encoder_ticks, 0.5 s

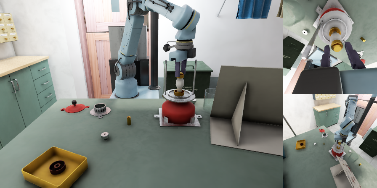R joints -36 21 0 88 -24 83 -42, 466 296 202, 1 0 -100, 81 -58 0, 36. Torso joints 391. Base. Camera 1184 180 405, -92 -7 -39, -6 100 -3
1639,2290,2051,3054,1774,2991,1570,36,391,0,0,2048

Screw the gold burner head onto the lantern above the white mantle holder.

1752,2275,2181,3083,1733,2977,935,36,391,0,0,2048
